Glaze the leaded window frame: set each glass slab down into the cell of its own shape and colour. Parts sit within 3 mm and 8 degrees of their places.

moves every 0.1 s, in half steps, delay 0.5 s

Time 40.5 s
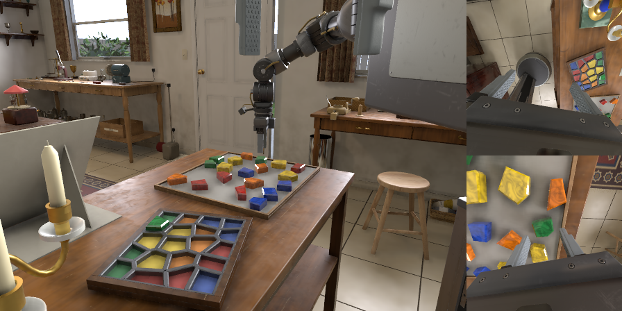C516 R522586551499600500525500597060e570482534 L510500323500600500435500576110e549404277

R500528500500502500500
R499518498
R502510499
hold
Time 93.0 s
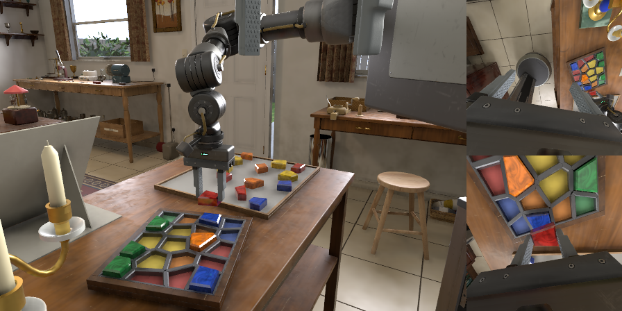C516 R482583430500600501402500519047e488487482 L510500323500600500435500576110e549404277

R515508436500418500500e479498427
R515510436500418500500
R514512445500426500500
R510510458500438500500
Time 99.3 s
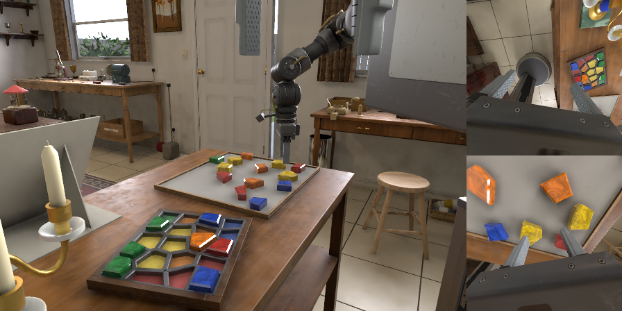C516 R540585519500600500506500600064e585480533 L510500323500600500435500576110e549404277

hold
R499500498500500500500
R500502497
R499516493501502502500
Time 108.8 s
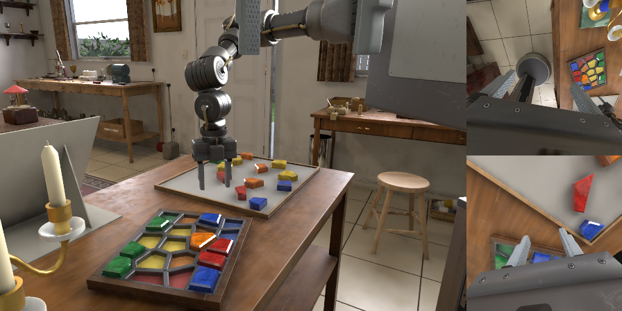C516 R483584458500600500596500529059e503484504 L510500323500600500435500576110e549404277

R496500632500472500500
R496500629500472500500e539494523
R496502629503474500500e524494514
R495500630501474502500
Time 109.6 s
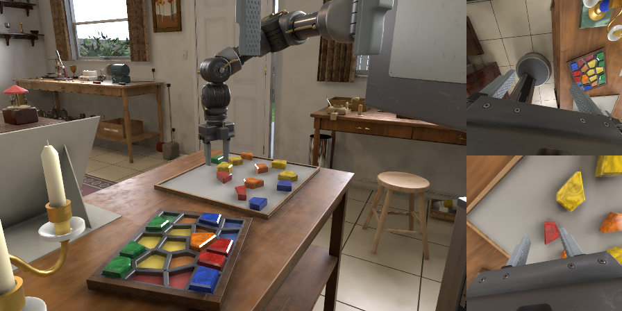C516 R481585511500600499578500562059e530482524 L510500323500600500435500576110e549404277

R497506585502478499500
R497504554501486502500e476522489
R499502524501494502500e493516495
R499500506
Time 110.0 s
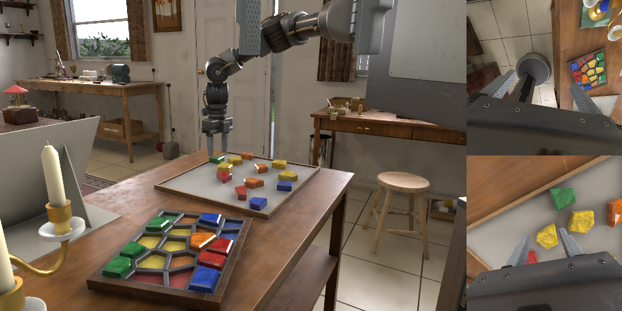C516 R481585537499600499565501576059e532483525 L510500323500600500435500576110e549404277

hold
hold
hold
hold
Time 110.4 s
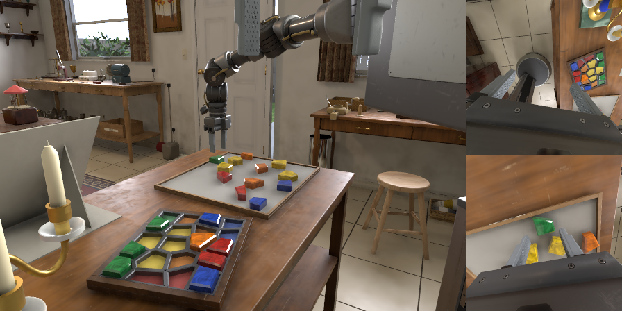C516 R480586553500600499556501583059e526487522 L510500323500600500435500576110e549404277

hold
R500500497
hold
hold
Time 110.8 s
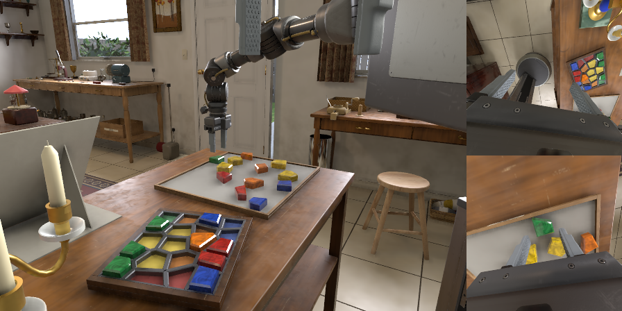C516 R480586553500600500555501583059e526487522 L510500323500600500435500576110e549404277

R500500500
hold
R500502500500500500497
R503516500502500499497
R503530500
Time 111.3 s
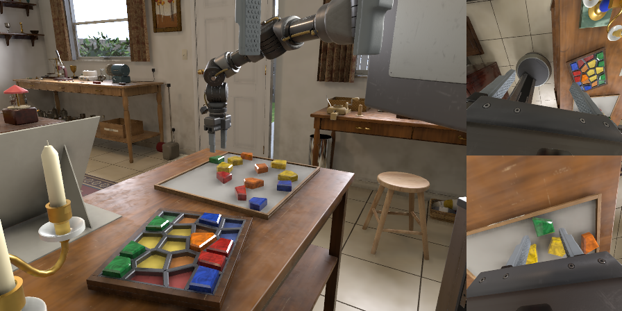C516 R480586553500600500556500583059e526487522 L510500323500600500435500576110e549404277

R501536502
R498534501
R500528500
R500520500
hold
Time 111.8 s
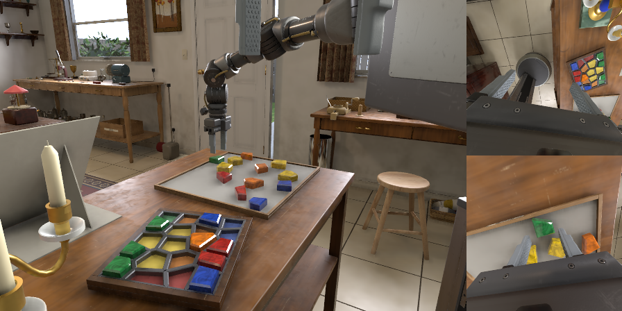C516 R480589553500600500555500583056e525488521 L510500323500600500435500576110e549404277

hold
hold
hold
hold
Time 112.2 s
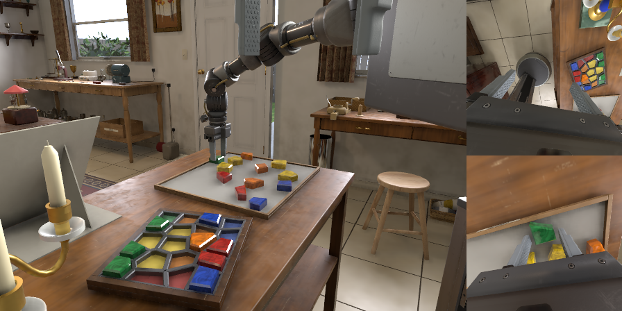C516 R480595553500600500556499583056e523492519 L510500323500600500435500576110e549404277

hold
R501498502
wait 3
R500500500500500500460
R500500500500500500460
R500500500500500500460
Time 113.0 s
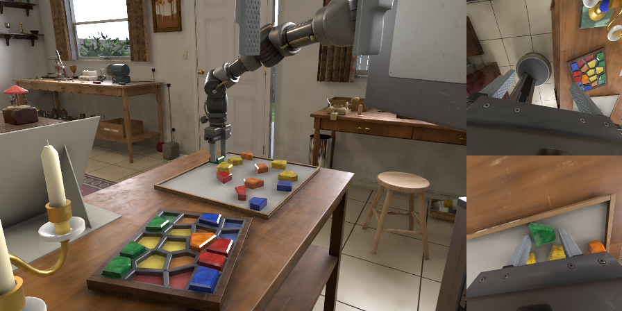C516 R480596553500600500555500583056e523493519 L510500323500600500435500576110e549404277

R502500499500500500460
R502500499500500500490
R500500500500500500490
R500494500500500500490
R500482500
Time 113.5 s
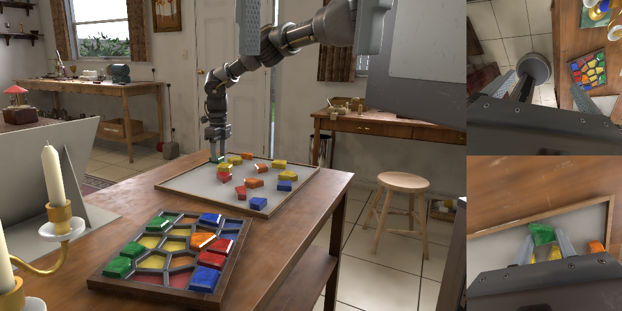C516 R480596553500600500555500583043e523493519 L510500323500600500435500576110e549404277

R500468500
R500456497
R500454490500494500500
R495460475498482501500
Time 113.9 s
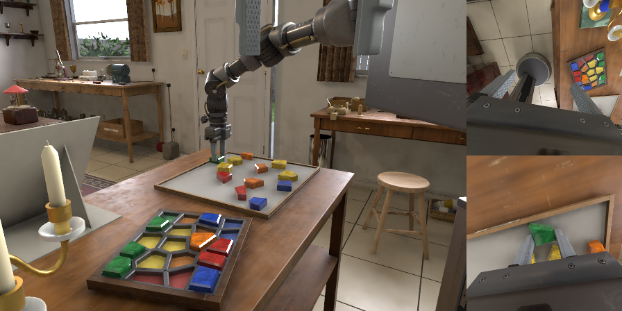C516 R480595553500600500555500583043e523493519 L510500323500600500435500576110e549404277

R491468454500470500500
R483474429499458498500
R479480407499450498500
R476488391500448500500
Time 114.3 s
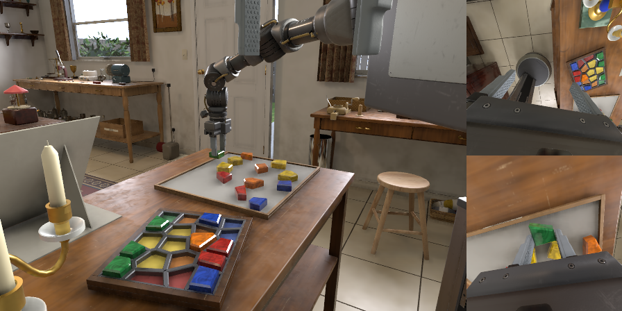C516 R480589553500600500555500583043e525489521 L510500323500600500435500576110e549404277

R474492379500450500500
R473496378497450500500
R473498378497448500500e464490481
R474500379500448500500e456490474
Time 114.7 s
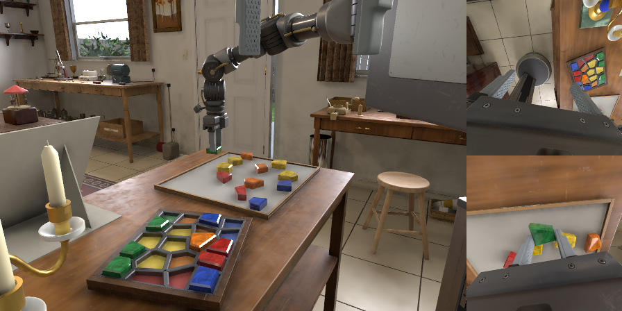C516 R478583542500600500534500594043e529484523 L510500323500600500435500576110e549404277

R474500379500450500500e446494469
R475500376499450498500e444494460
R475500376499448498500
R473500378500448500500
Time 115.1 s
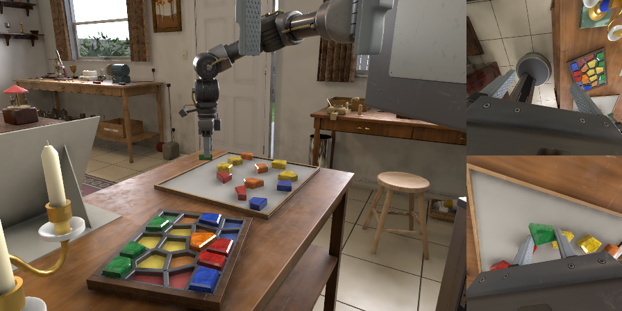C516 R472582515500600500494500600043e525482521 L510500323500600500435500576110e549404277

R473502378500448500500
R473504378498450501500
R474504379498450501500
R476508378500448500500
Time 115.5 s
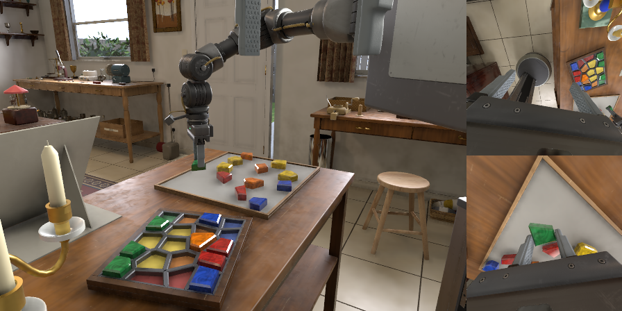C516 R467582494500600500464500593043e516481516 L510500323500600500435500576110e549404277

R476510381500448500500e434502412
R475514384499448498500
R478514400500454500500
R483516419498462501500
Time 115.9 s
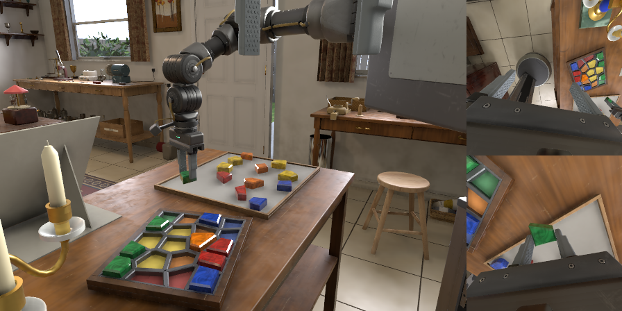C516 R462583469500600500433500574043e503481504 L510500323500600500435500576110e549404277

R490510449498474501500
R496504480
R499500496500496500500
hold
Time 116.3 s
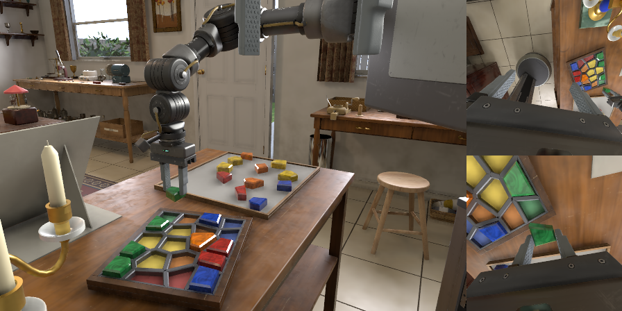C516 R456586443500600500409500542043e488482483 L510500323500600500435500576110e549404277

hold
R500512500500502500500
R501526502
R501528502
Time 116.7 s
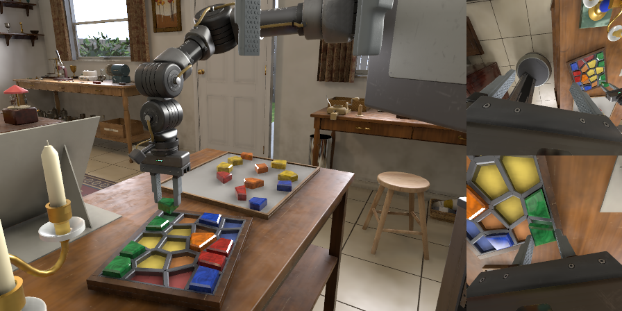C516 R455587436500600500405500531043e485483477 L510500323500600500435500576110e549404277

R501522502
R500516500
R500516500
R500512500
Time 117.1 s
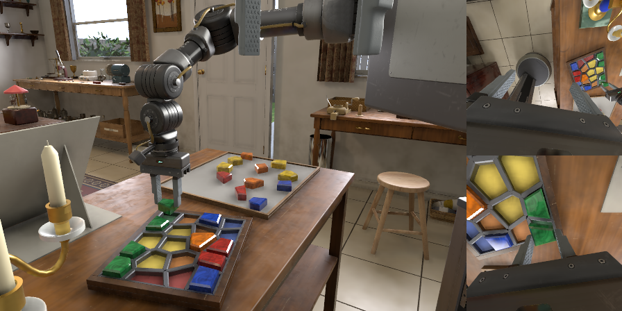C516 R455590436500600500405500531043e485485477 L510500323500600500435500576110e549404277

R500508500
hold
hold
hold
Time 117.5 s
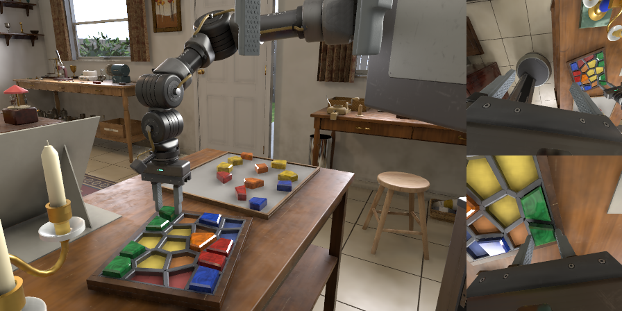C516 R455593437500600500405500531043e485487476 L510500323500600500435500576110e549404277

hold
R500502500500500500523
hold
hold
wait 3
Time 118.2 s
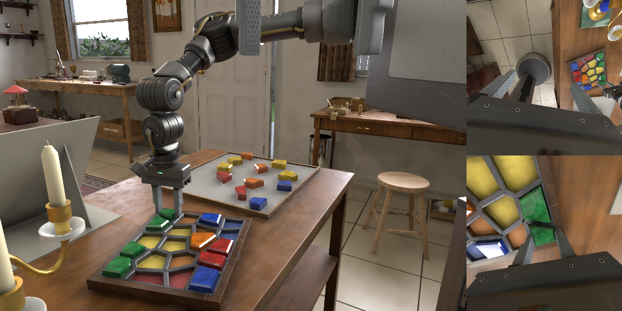C516 R455595437500600500405500531043e485489476 L510500323500600500435500576110e549404277

R502494499
R502486499
R500474500
R500464500
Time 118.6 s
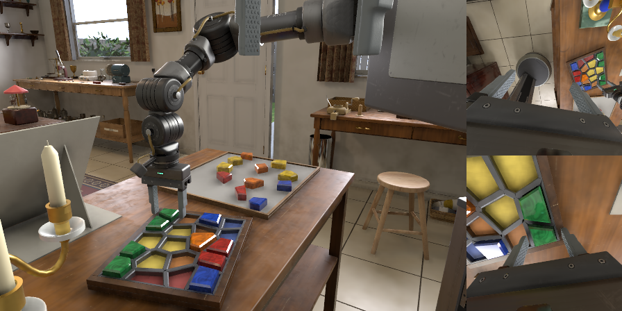C516 R455595437500600500405500531066e485489476 L510500323500600500435500576110e549404277

R501464504500510500500
R504474512500526500500
R512484524500548500500
R517488537500564500500
R522490549500574500500e527494550
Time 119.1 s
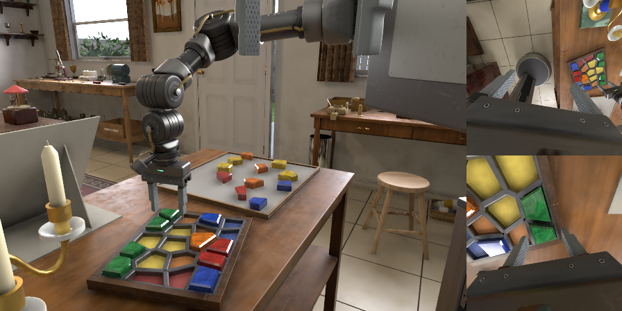C516 R455591437500600500405500531066e485486477 L510500323500600500435500576110e549404277

R527492558500578500500 Le501498502
R528494560500578500500
R529498561499580498500
R526496561500580500500
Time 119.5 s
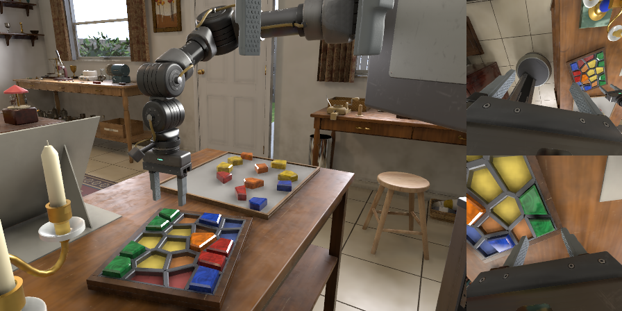C516 R456587439500600500412500547066e487484480 L510500323500600500435500576110e549404277

R528498563500578500500
R528500563500578500500e538498547
R528500563500578500500
R528500560500578500500
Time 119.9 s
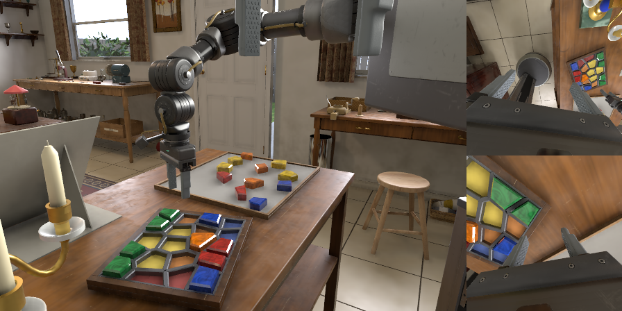C516 R462585451500600500454500589066e495485494 L510500323500600500435500576110e549404277

R529498561500578500500
R528500563500580500500
R528502563500580500500
R526502561502578499500
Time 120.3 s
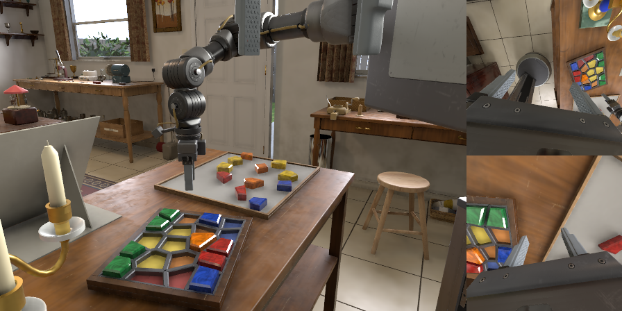C516 R466585462500600500501500600066e501485502 L510500323500600500435500576110e550404277

R528502563502578499500
R529502561500578500500e546496532
R529502561500578500500e544492529
R528502563500578500500
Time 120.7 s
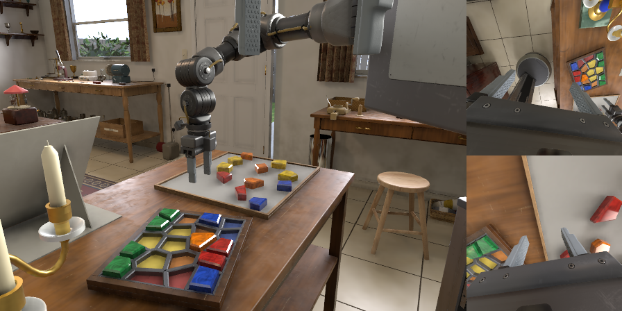C516 R472585475499600500553500585066e511486511 L510500323500600500435500576110e550404277

R528502563500578500500
R526502561500578500500
R527504558500578500500
R523504551500572500500
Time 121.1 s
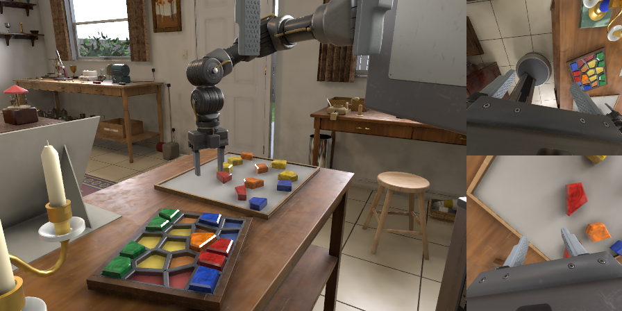C516 R478585489500600500593500538066e522485520 L510500323500600500435500576110e549404277

R519504539500562500500
R510502525500542500500
R504502512500520500500
hold
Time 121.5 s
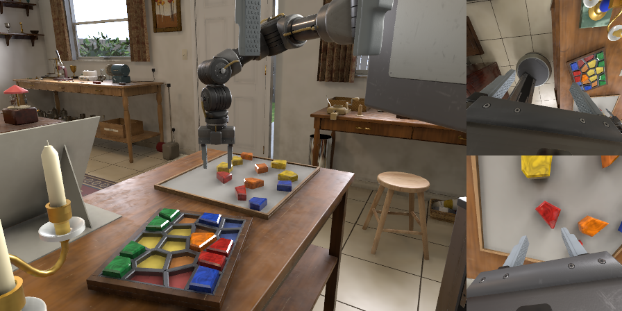C516 R483586500500600500600500491066e529485524 L510500323500600500435500576110e549404277

hold
hold
R502514499
R500530497500498500500
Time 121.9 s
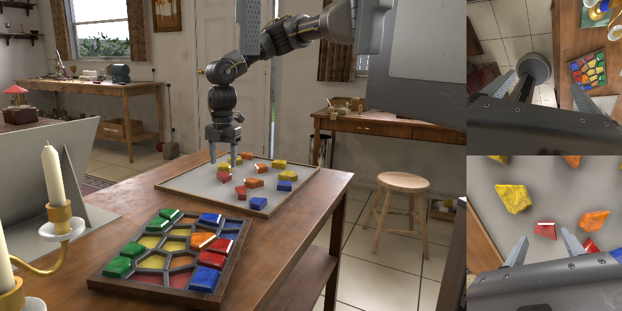C516 R487586508500600500587500450066e535485526 L510500323500600500435500576110e549404277

R500538497
R500534497
R500526500
R500518500
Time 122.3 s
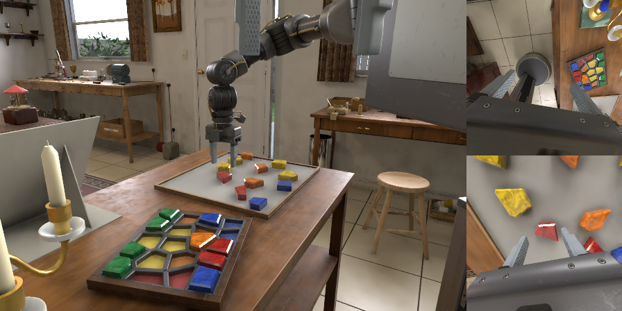C516 R487587509500600500585500448066e535485526 L510500323500600500435500576110e549404277

R502510499
hold
R500500500
hold
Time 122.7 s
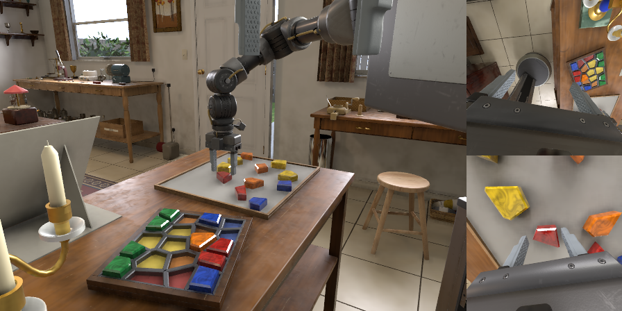C516 R487594508500600500586500448066e533487525 L510500323500600500435500576110e549404277

hold
R500500500501500502460
R500500500501500502460
R500500500500500500460
R500498500500500500490
R500492500500500500490
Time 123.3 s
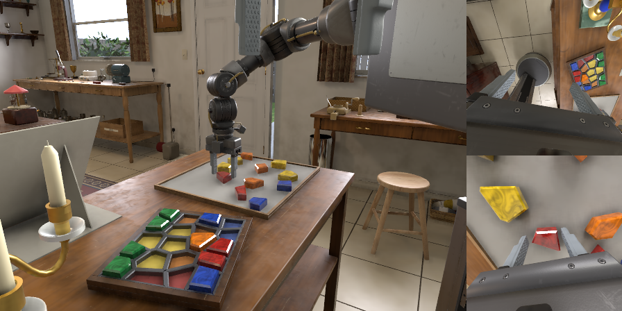C516 R487596508500600500586500448066e532488525 L510500323500600500435500576110e549404277

R500482500500500500490
R502468499
R502456499
R500454490500492500500
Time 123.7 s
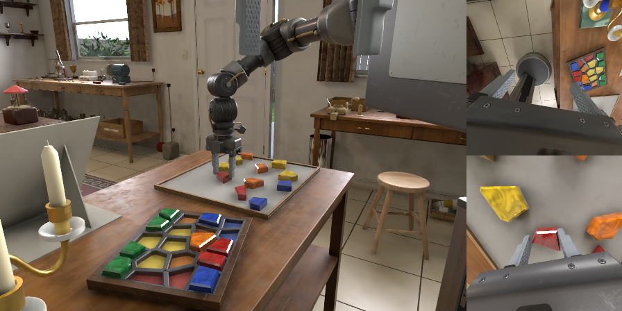C516 R487596508500600500586500448052e532488525 L510500323500600500435500576110e549404277

R497460474500478500500
R494470451500462500500
R489476426500448500500e470490488
R486480403500440500500e450496476
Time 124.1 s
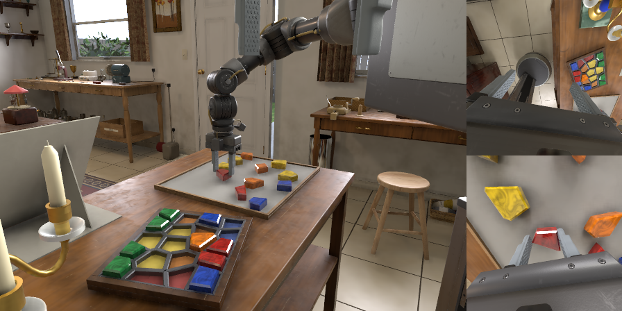C516 R487591509500600500586500449052e534486526 L510500323500600500435500576110e549404277

R485484386502436499500e433504464
R487494376502436499500e422508455
R485498370500436500500
R485500373499438498500
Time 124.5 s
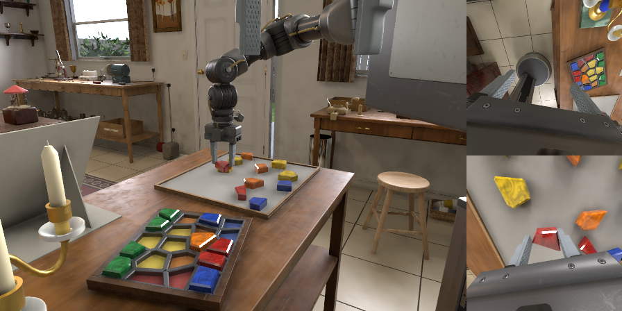C516 R486585504499600500592501461052e534485526 L510500323500600500435500576110e549404277

R485498373499438498500
R485498373498436501500
R485500373498436501500e417506410
R486500375500438500500e420504405
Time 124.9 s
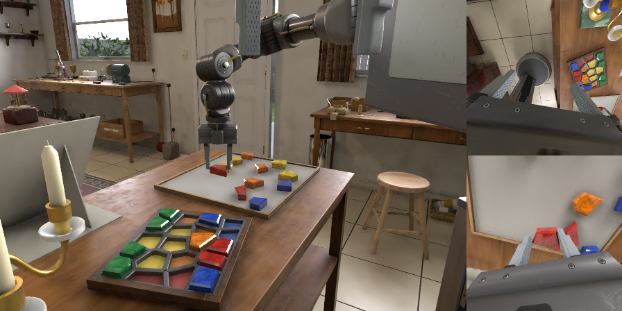C516 R484582482499600501600501504052e522485520 L510500323500600500435500576110e549404277

R485500376500438500500e424504394
R485500373500436500500e432506390
R484500372499436498500e441506389
R485500373497438500500e450506384
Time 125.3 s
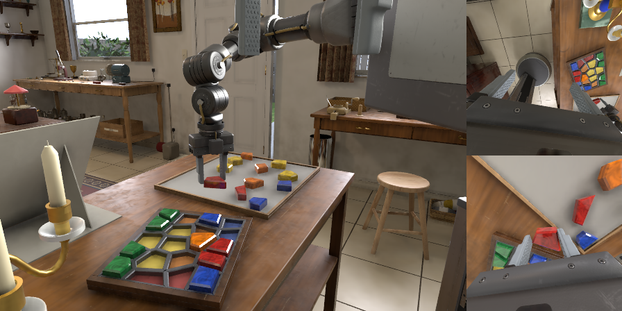C516 R480582453499600500586501552052e501488501 L510500323500600500435500576110e549404277

R485502373498438501500e457504380
R485504376498438501500e465500377
R485506373500436500500
R486510378500438500500
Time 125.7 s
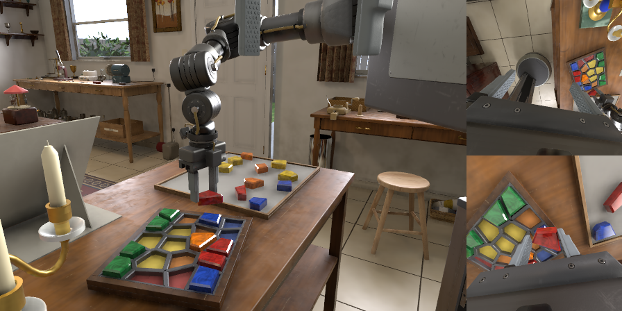C516 R477582431499600500560500580052e489488485 L510500323500600500435500576110e549404277

R487514379498436501500
R489516398498442501500
R491514419498452501500
R494510448500468500500
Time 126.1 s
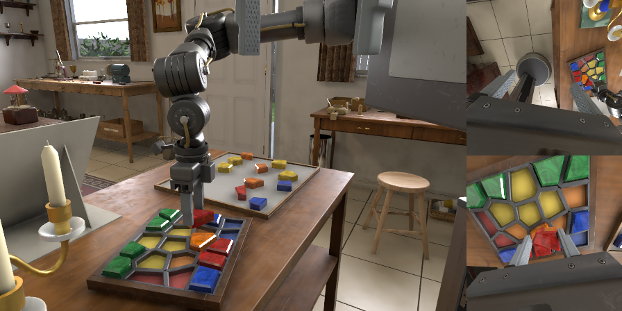C516 R474583405500600500519501598052e480489460 L510500323500600500435500576110e549404277

R497504477500484500500
R499500496
R500500503498500501500
hold
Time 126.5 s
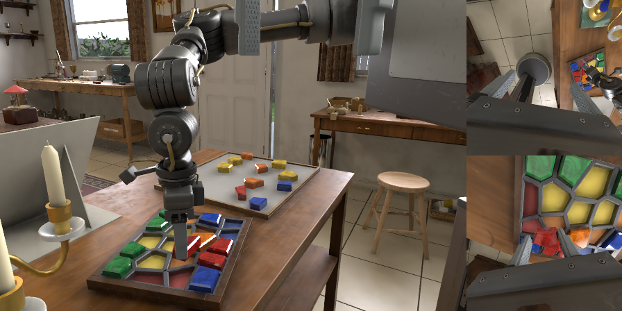C516 R471586379500600499472501596052e478491432 L510500323500600500435500576110e549404277

hold
R502512499503498500500
R500526500
R500530500
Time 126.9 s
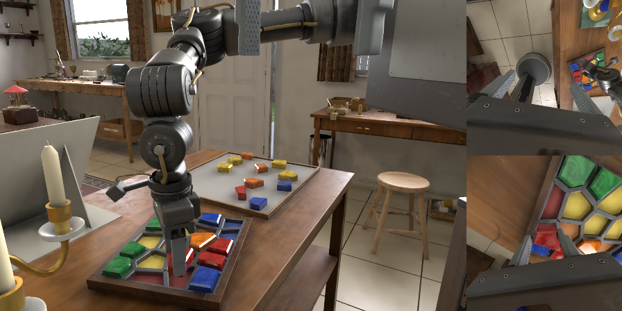C516 R471587375500600499462501592052e478491429 L510500323500600500435500576110e549404277

R498522501
R500518500
R500514500
R500512500
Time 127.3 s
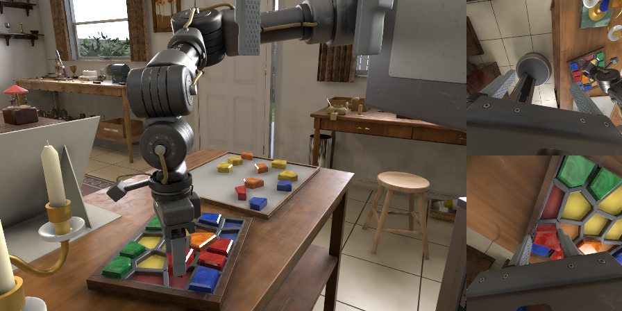C516 R471589375500600500461500592052e479493428 L510500323500600500435500576110e549404277

R500508500
hold
hold
R500502500500500500510
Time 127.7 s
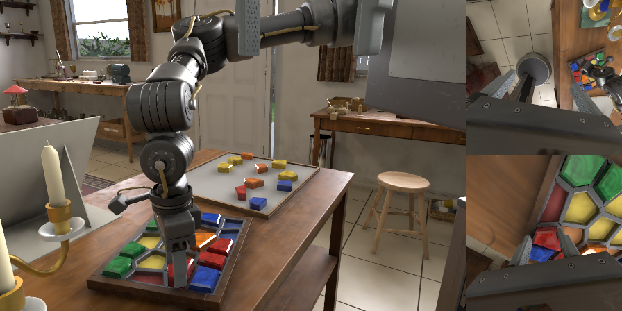C516 R471593375500600500461500592052e479495427 L510500323500600500435500576110e549404277

R500502500500500500509
hold
hold
R501498502
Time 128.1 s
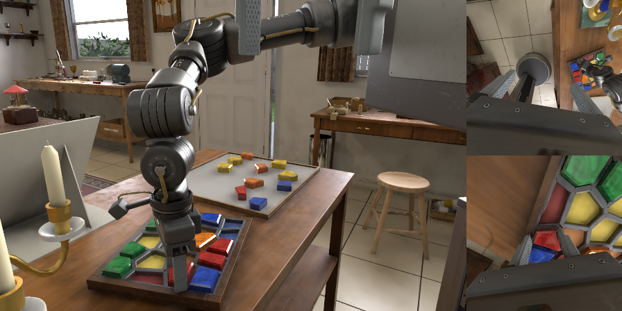C516 R471595375500600500461500592052e479496427 L510500323500600500435500576110e549404277

R501488502
R500478500
R500466500
R501460502
R503464516500508500500
